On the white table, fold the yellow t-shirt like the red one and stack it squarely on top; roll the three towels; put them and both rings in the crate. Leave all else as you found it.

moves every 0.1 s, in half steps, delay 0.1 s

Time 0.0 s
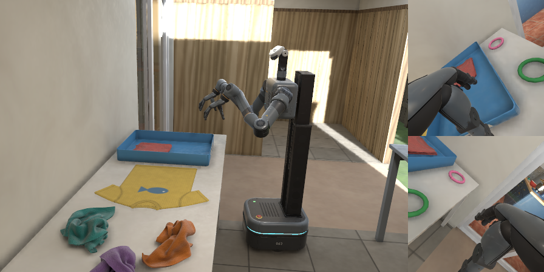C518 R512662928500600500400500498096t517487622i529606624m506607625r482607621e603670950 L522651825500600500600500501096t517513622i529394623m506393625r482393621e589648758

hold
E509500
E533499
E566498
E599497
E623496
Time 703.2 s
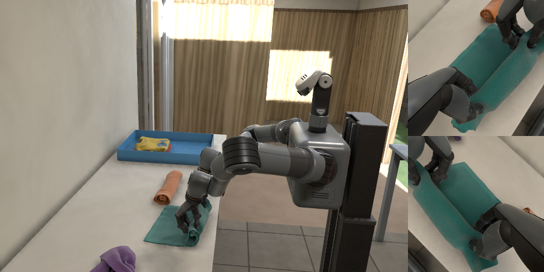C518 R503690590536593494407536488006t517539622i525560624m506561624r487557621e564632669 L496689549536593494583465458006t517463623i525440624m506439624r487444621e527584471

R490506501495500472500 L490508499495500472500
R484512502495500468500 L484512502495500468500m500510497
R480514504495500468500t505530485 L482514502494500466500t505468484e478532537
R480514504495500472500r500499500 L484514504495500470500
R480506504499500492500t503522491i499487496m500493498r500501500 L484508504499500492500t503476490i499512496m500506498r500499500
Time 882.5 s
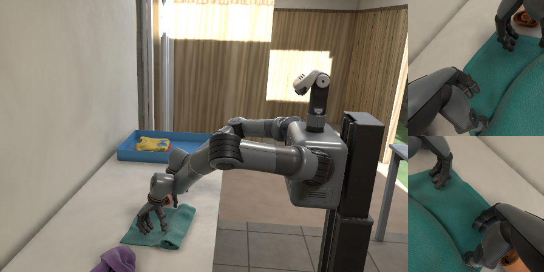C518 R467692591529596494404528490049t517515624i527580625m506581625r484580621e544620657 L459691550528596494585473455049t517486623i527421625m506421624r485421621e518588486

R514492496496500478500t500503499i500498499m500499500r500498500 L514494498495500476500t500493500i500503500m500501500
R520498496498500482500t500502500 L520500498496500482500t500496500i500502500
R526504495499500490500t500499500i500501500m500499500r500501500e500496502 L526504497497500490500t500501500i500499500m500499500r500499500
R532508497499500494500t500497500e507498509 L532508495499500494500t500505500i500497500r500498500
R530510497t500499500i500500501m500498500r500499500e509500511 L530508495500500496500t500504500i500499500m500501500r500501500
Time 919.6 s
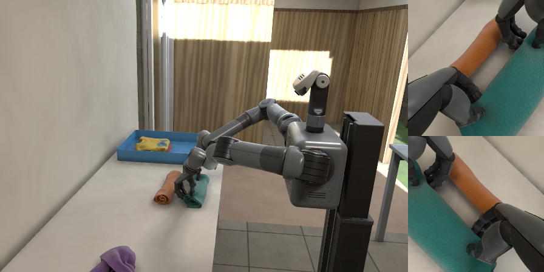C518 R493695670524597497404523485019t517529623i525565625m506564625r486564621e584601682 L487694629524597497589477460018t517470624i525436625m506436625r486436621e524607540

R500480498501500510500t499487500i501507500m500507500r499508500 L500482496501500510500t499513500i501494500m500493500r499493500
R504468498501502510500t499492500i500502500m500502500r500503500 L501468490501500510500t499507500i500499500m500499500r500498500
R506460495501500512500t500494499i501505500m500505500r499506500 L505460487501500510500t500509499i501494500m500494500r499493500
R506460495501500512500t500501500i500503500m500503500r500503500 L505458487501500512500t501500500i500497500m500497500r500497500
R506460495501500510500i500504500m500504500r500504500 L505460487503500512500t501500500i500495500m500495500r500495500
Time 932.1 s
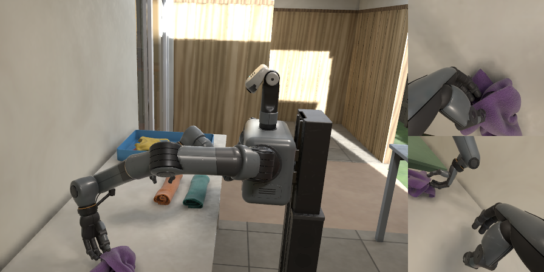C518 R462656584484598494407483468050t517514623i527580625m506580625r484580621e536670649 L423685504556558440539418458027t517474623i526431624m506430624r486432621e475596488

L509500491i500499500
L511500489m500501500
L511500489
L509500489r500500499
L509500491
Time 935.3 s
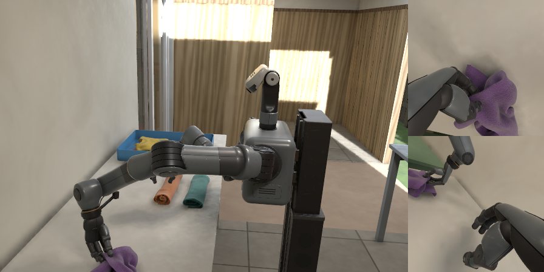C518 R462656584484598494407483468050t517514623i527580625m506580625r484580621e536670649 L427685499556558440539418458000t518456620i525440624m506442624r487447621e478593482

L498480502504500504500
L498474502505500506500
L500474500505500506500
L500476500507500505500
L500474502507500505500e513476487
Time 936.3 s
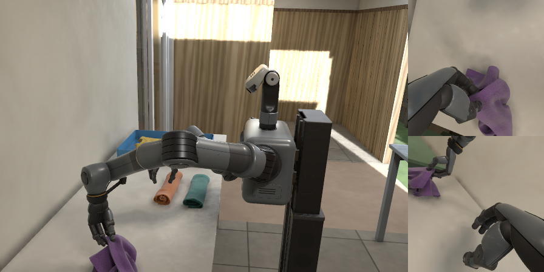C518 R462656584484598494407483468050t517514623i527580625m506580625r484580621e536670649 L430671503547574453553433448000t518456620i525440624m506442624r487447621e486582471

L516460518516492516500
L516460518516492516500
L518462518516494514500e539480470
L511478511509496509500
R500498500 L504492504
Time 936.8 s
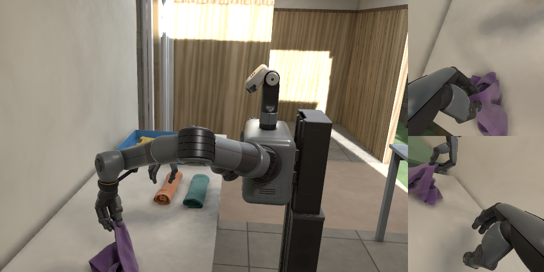C518 R462656584484598494407483468050t517514623i527580625m506580625r484580621e536670649 L434661509538586467565450443000t518455620i525440624m506442624r487447621e497576461

hold
hold
hold
hold
hold
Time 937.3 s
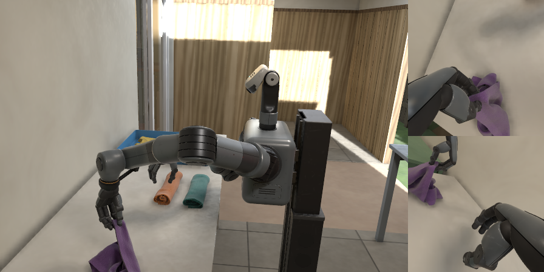C518 R462656584484598494407483468050t517514623i527580625m506580625r484580621e536670649 L434661509538587467566450443000t518455620i525440624m506442624r487447621e498575460

hold
L499478512507500505500
L502456522511500511500
L505444526512500515500
L505442526512500515500
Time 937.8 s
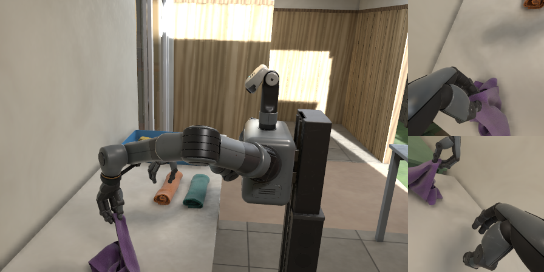C518 R462656584484598494407483468050t517514623i527580625m506580625r484580621e536670649 L434655512533590472568456441000t518455620i525440624m506442624r487447621e501574458

L503444526512500515500
L501446526513500513500
L501446528513500513500e523488490
L503446528512500515500e521488492
L505446526512500515500e523492490
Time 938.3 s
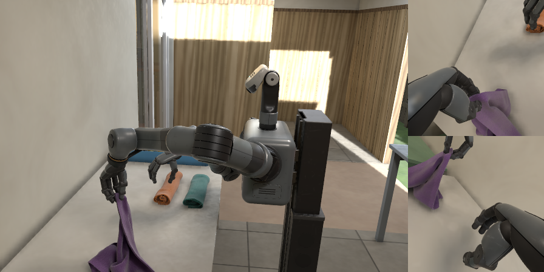C518 R462656584484598494407483468050t517514623i527580625m506580625r484580621e536670649 L434641520521596482573473437000t518455620i525440624m506442624r487447621e508572454

L503446526513500513500
L501446528513500513500
L499448530514500515500
L499448530514500517500
L499450530514500515500
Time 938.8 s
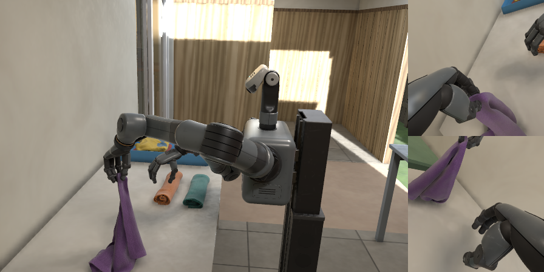C518 R462656584484598494407483468050t517514623i527580625m506580625r484580621e536670649 L434626527507600494575491435000t518455620i525440624m506442624r487447621e513570452

L499448530514500515500
L497450530514500515500
L497450532514500517500
L499450532514500517500e510490499
Re503504494 L499448530514500515500m500510495
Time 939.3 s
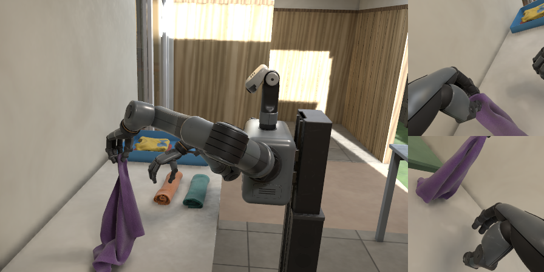C518 R462656584484598494407483468050t517514623i527580625m506580625r484580621e536670649 L433613536493600507575510435000t517455620i525441624m506442624r487447621e516570450

L499452528512500515500
L500472518507500509500
hold
L500500500502500500500
hold
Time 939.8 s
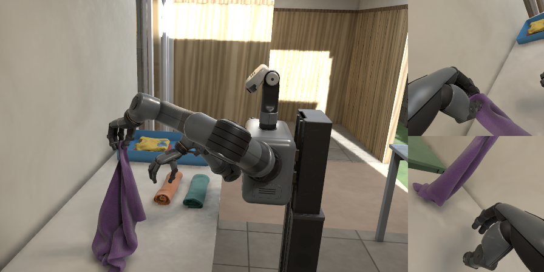C518 R462656584484598494407483468050t517514623i527580625m506580625r484580621e536671648 L433605541484598513574521436000t517455620i525441624m506442624r487447621e517569451

hold
hold
hold
hold
hold
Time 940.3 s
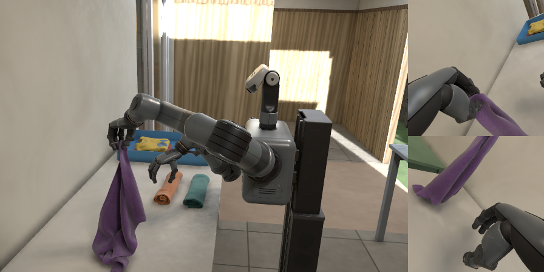C518 R462656584484598494407483468050t517514623i527580625m506580625r484580621e536671648 L433605541484598514574521436000t517455620i525441624m506442624r487447621e517569450

hold
hold
hold
hold
hold
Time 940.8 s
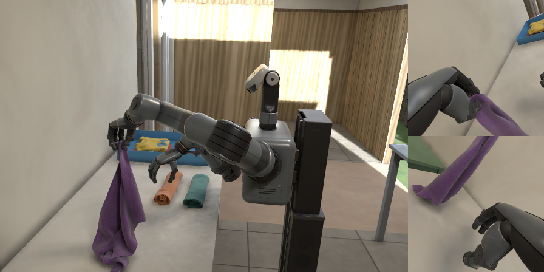C518 R462656584484598494407483468050t517514623i527580625m506580625r484580621e536671648 L433605541485598514574521436000t517455620i525441624m506442624r487447621e517569450

hold
hold
hold
hold
hold
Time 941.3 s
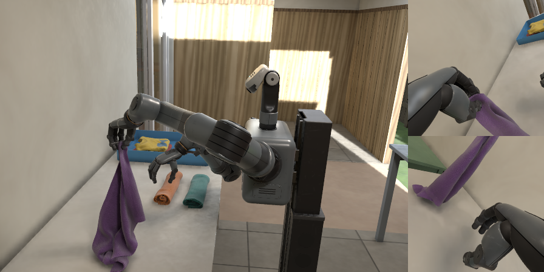C518 R462656584484598494407483468050t517514623i527580625m506580625r484580621e536671648 L433605541485598514574521436000t517455620i525441624m506442624r487447621e517569450

hold
hold
hold
hold
hold
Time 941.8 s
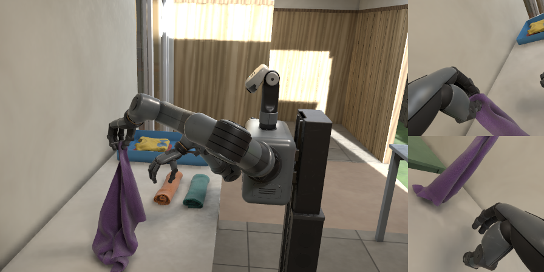C518 R462656584484598494407483468050t517514623i527580625m506580625r484580621e536671648 L433605541485598514574521436000t517455620i525441624m506442624r487447621e517569450

hold
hold
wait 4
R498498500498496502500e507506493 L500498498500514500500
R494498503496492504500e517512488 L500498498500528500500
R492498505497492506500e521514486 L498496496500534500500
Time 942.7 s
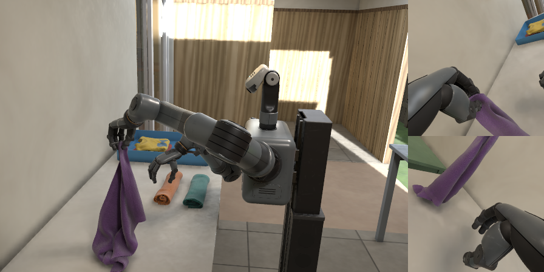C518 R462656584483598494407482467050t517514623i527580625m506580625r484580621e537671647 L433605541485598514571521433000t517455620i525441624m506442624r487447621e517569450

R492498505497492508500e519512488 L498496496500534500500
R494498505497492506500e519510490 L500498498500534500500m500510496
R494496505497492506500 L500498498500534500500
R492496505497492506500e516506496 L500496498500534500500
R492498505497492506500e514506499 L500498498500534500500
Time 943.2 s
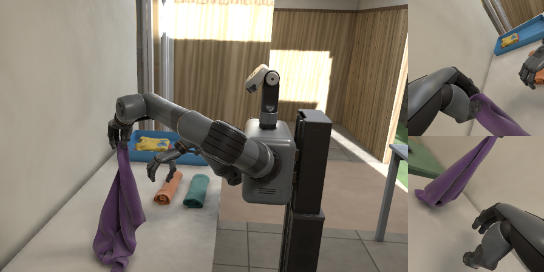C518 R460655585478597489412475461050t517514623i527580625m506580625r484580621e542674645 L433604541490598518547521414000t517455620i525441624m506442624r487447621e514570451

R492498503495492507500 L498498498500534500500t504477488
R492498505495492507500 L498498496500534500500
R492496505497492506500 L500496498500534500500m500510495
R494496505497492508500 L500496498500534500500
R494498503497492508500 L498498498500534500500r500501500
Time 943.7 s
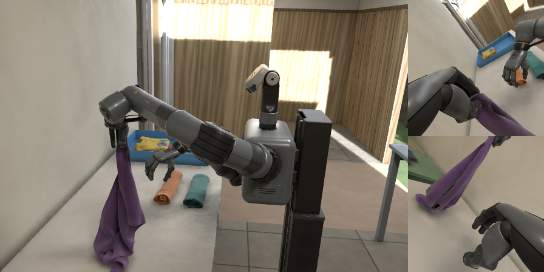C518 R458654586473595484416468455050t517514623i527580625m506580625r484580621e545675645 L433604540496598521518521404000t518455620i525441624m506442624r487447621e507572455

R494498503497492506500 L498498498500534500500
R492496505497492506500 L500498498500534500500
R492496505495492507500 L500498498500534500500e462522522
R492498505495492507500 L498498498500534500500
R492498505497492506500 L498498498500534500500e461526526
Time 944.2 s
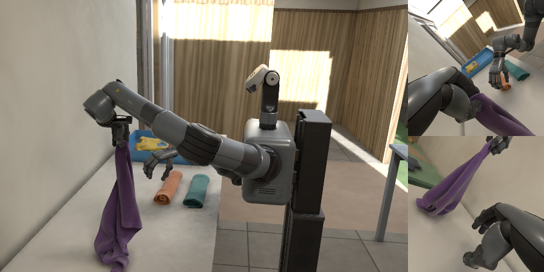C518 R456653586468592478422461450050t517514623i527580625m506580625r484580621e548675647 L433603540503598521486521403000t518455620i525441624m506442624r487447621e498575460

R492498505497492506500 L498496500500534500500e461528530
R492496505497492506500 L500498498498532498500
R492496503497490506500 L500498498498532498500e464522536
R494496503497492506500 L500496500500532500500
R496498502496496504500 L500500500500520500500
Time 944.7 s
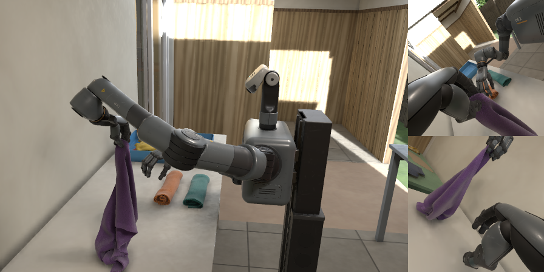C518 R453653587465589472429455445050t517514623i527580625m506580625r484580621e549674648 L432602539509598519457521412000t518455620i525441624m506442624r487448621e488581468

R500500502498498502500
hold
hold
hold
hold
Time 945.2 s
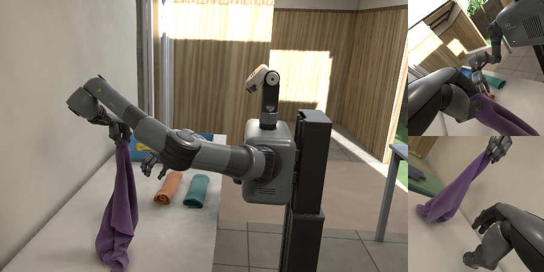C518 R453652587463588470431453445050t517514623i527580625m506580625r484580621e550674648 L432602539511598518450521416000t518455620i525441624m506442624r487448621e486582471

hold
hold
hold
hold
hold
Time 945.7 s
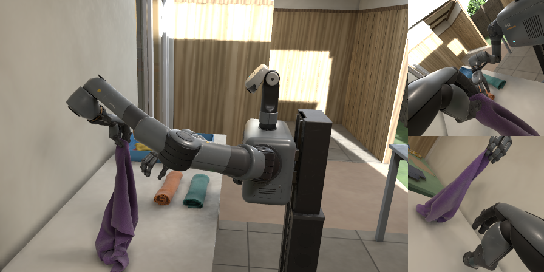C518 R453652587463588470431453445050t517514623i527580625m506580625r484580621e550674648 L432602539511598518450521416000t518455620i525441624m506442624r487448621e486582471

hold
hold
hold
hold
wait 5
R500492502496498504500 L500476498508500495500
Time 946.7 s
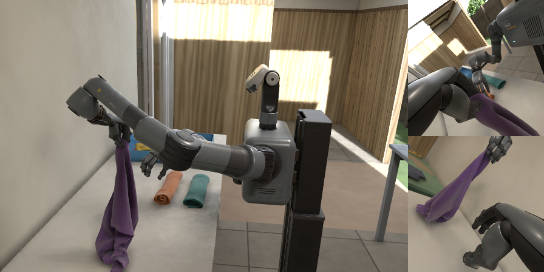C518 R453652587463588470431453445050t517514623i527580625m506580625r484580621e550674648 L432602539511598518450521416000t518455620i525441624m506442624r487448621e486582471

R501484506495498507500 L498452496513500493500
R503480508493496507500 L497442494515500490500
R503480508493496509500 L499444494515500490500
R503482508493496509500 L500444496515500490500e492504515
R503480508493498509500 L500444496517500490500e490508515
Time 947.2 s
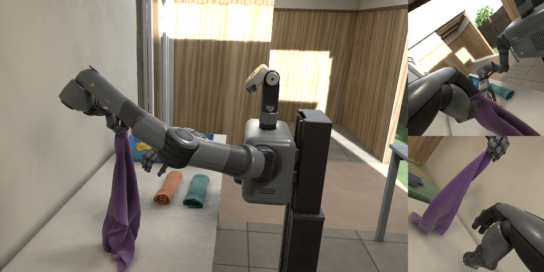C518 R453648589459584465436446446050t517514623i527580625m506580625r484580621e552674649 L432590538518594529452534419000t518454620i525441624m506442624r487448621e485582474

R501480508493498509500 L499446494517500490500e486508518
R501480508493496509500 L497444494515500490500e486504524
R503482506491496509500e506512479 L497444494515500490500e488502523
R503482508491496509500e503522451 L500444496517500490500e491498525
R501482508493496507500e496530424 L500444496517500490500e491494527
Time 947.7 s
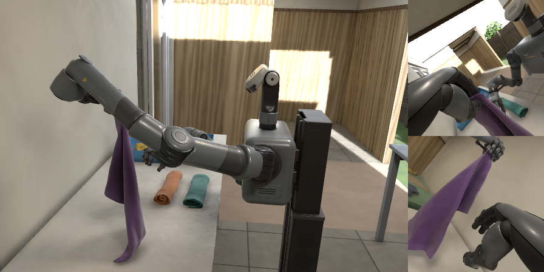C518 R453643591453577457443437448050t517514623i527580625m506580625r484580621e554675647 L432574537526587543456550426000t518454620i525441624m506442624r487448621e482583479

R501482506493496507500e490528407 L499444494515500490500e491490529
R501482506493498509500e488522407 L499446494515500490500e493486531
R503484508495498509500e488514421 L500450496515500490500e499478528
R503490506496498504500e491506453 L500468498510500495500e502480518
hold
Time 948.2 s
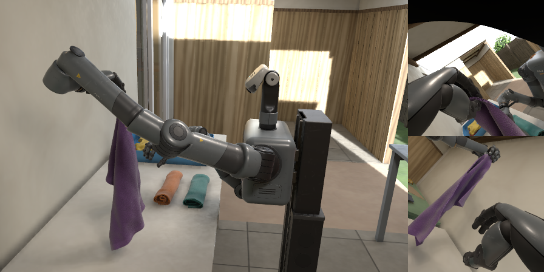C518 R453638592449571451449429451050t517514623i527580625m506580625r484580621e552682626 L432560536533577555461564434000t518454620i525441624m506442624r487448621e480580487

hold
L500500500
hold
hold
hold
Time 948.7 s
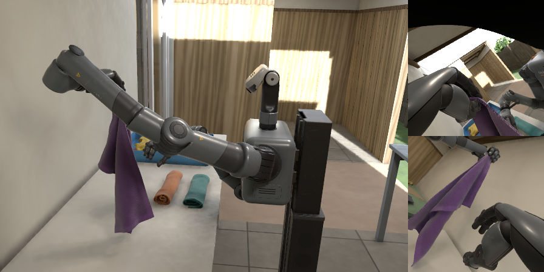C518 R453638593449571451449429451050t517514623i527580625m506580625r484580621e552682623 L432560536533577555460564434000t518454620i525441624m506442624r487448621e480578487

hold
hold
hold
hold
hold
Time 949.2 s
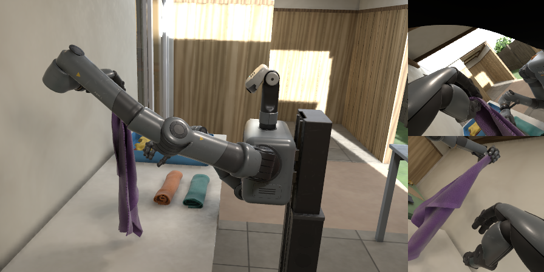C518 R453638593449571451449429451050t517514623i527580625m506580625r484580621e552682624 L432560536533577555460564434000t518454620i525441624m506442624r487448621e480578487

hold
hold
hold
hold
hold
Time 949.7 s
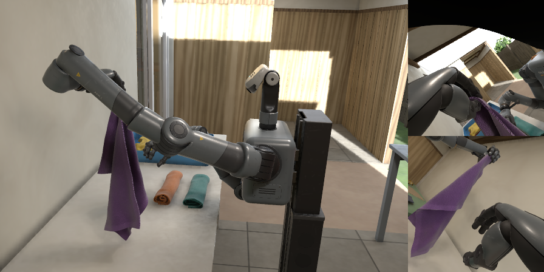C518 R453638593449571451449429451050t517514623i527580625m506580625r484580621e552682624 L432560536533577555460564434000t518454620i525441624m506442624r487448621e480578487

hold
hold
hold
hold
hold
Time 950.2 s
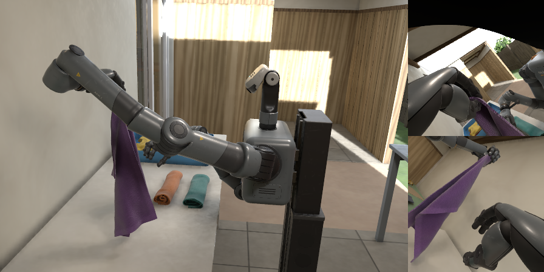C518 R453638593449571451449429451050t517514623i527580625m506580625r484580621e552682624 L432560536533577555460564434000t518454620i525441624m506442624r487448621e480578487

hold
hold
hold
hold
hold
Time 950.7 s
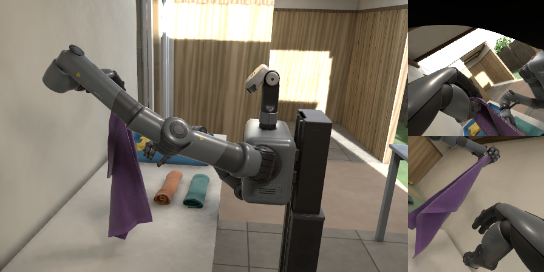C518 R453638593449571451449429451050t517514623i527580625m506580625r484580621e552682624 L432560536533577555460564434000t518454620i525441624m506442624r487448621e480578487

hold
hold
hold
hold
hold
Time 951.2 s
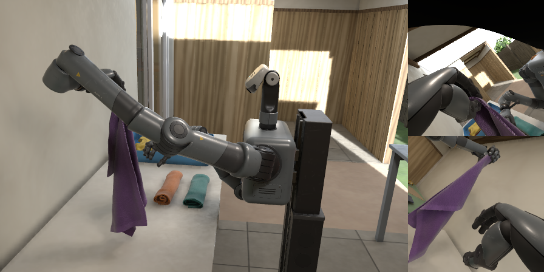C518 R453638593449571451449429451050t517514623i527580625m506580625r484580621e552682624 L432560536533577555460564434000t518454620i525441624m506442624r487448621e480578487

hold
hold
hold
hold
hold
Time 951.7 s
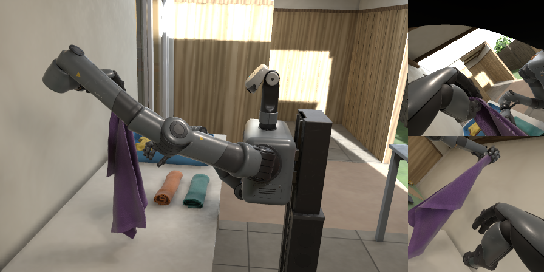C518 R453638593449571451449429451050t517514623i527580625m506580625r484580621e552682624 L432560536533577555460564434000t518454620i525441624m506442624r487448621e480578487

hold
hold
hold
hold
hold
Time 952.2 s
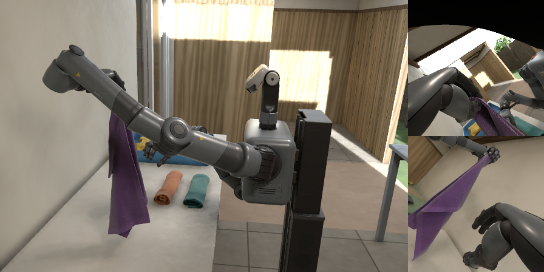C518 R453638593449571451449429451050t517514623i527580625m506580625r484580621e552682624 L432560536533577555460564434000t518454620i525441624m506442624r487448621e480578487

hold
hold
hold
hold
hold
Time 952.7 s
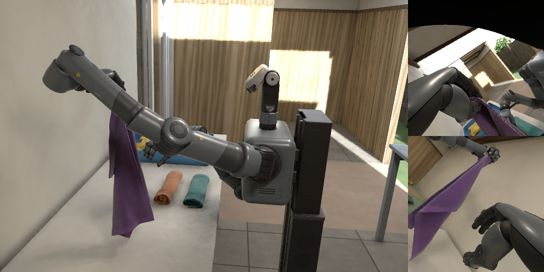C518 R453638593449571451449429451050t517514623i527580625m506580625r484580621e552682624 L432560536533577555460564434000t518454620i525441624m506442624r487448621e480578487

hold
hold
hold
hold
hold
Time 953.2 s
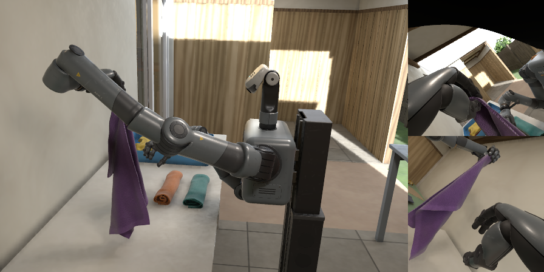C518 R453638593449571451449429451050t517514623i527580625m506580625r484580621e552682624 L432560536533577555460564434000t518454620i525441624m506442624r487448621e480578487

hold
hold
hold
hold
hold
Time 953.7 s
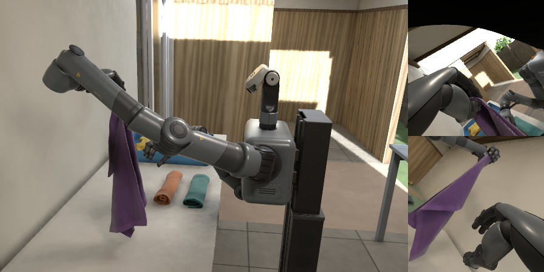C518 R453638593449571451449429451050t517514623i527580625m506580625r484580621e552682624 L432560536533577555460564434000t518454620i525441624m506442624r487448621e480578487

hold
hold
hold
hold
hold
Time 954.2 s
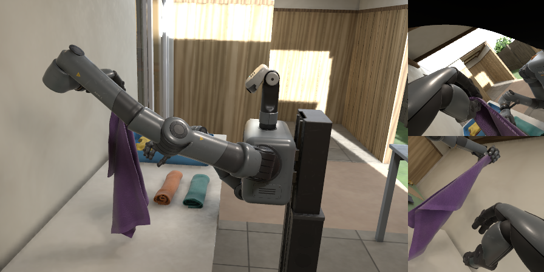C518 R453638593449571451449429451050t517514623i527580625m506580625r484580621e552682624 L432560536533577555460564434000t518454620i525441624m506442624r487448621e480578487

hold
hold
hold
hold
hold
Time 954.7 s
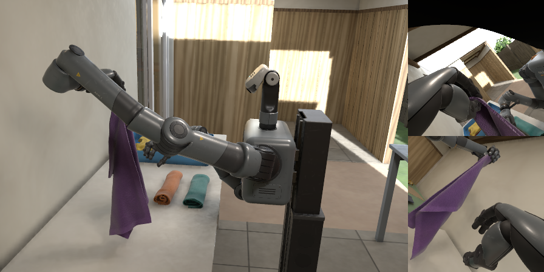C518 R453638593449571451449429451050t517514623i527580625m506580625r484580621e552682624 L432560536533577555460564434000t518454620i525441624m506442624r487448621e480578487

hold
hold
hold
hold
hold
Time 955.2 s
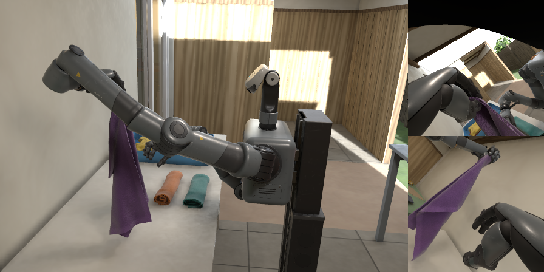C518 R453638593449571451449429451050t517514623i527580625m506580625r484580621e552682624 L432560536533577555460564434000t518454620i525441624m506442624r487448621e480578487

hold
hold
hold
hold
hold
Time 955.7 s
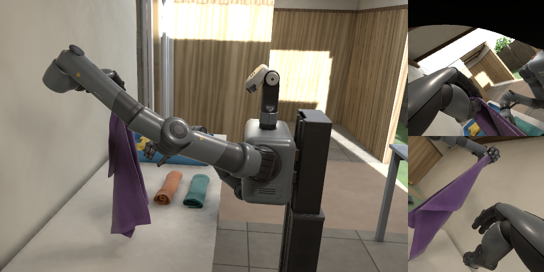C518 R453638593449571451449429451050t517514623i527580625m506580625r484580621e552682624 L432560536533577555460564434000t518454620i525441624m506442624r487448621e480578487

hold
hold
hold
hold
hold
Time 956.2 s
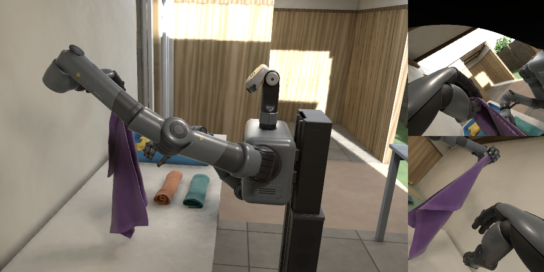C518 R453638593449571451449429451050t517514623i527580625m506580625r484580621e552682624 L432560536533577555460564434000t518454620i525441624m506442624r487448621e480578487

hold
hold
hold
hold
hold
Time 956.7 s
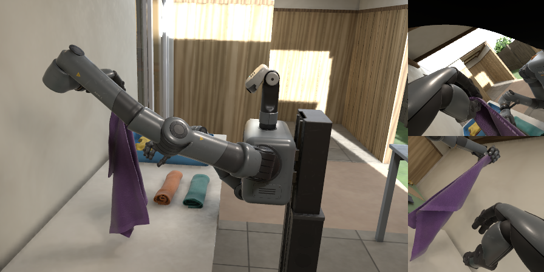C518 R453638593449571451449429451050t517514623i527580625m506580625r484580621e552682624 L432560536533577555460564434000t518454620i525441624m506442624r487448621e480578487

hold
hold
hold
hold
hold
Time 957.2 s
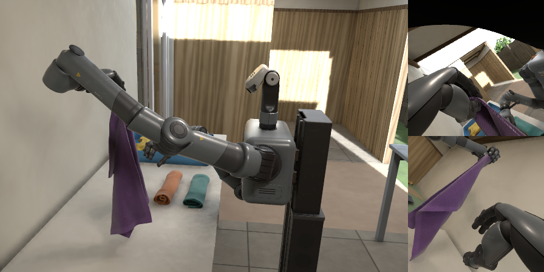C518 R453638593449571451449429451050t517514623i527580625m506580625r484580621e552682624 L432560536533577555460564434000t518454620i525441624m506442624r487448621e480578487

hold
hold
R490494503t500499500i500501500m500501500r500501500e489498513 L496500500500486500500
R483490508500498500500e479494528 L492500503500472500500e506538443
R479488510i500501500m500501500r500501500e475490533 L490500501500466500500e510546439
R477488510500498500500t500498500i500501500m500501500r500501500e477490533 L490498501502466500500e512540444
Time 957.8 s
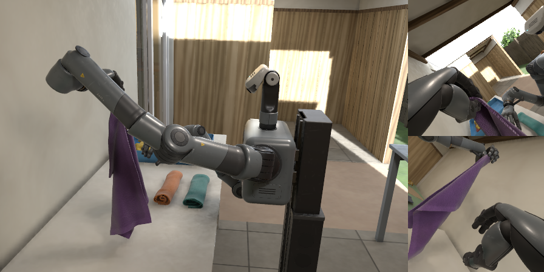C518 R451637594450571451449429450051t517513623i527580625m506581625r484581621e550681626 L430560537525577559469564429000t518454620i525441624m506442624r487448621e481582481

R477490512500498500500i500501500r500501500e477488533 L492498503502466500500e518530446
R479490512500496500500i500502500m500501500r500502500e477488531 L492500505500466500500e521528450
R479488510m500501500e476490521 L492498503500466500500
R479488510500498502500t500499500m500502500 L492498501500466500500
R479490510m500501500 L492500501500468500500
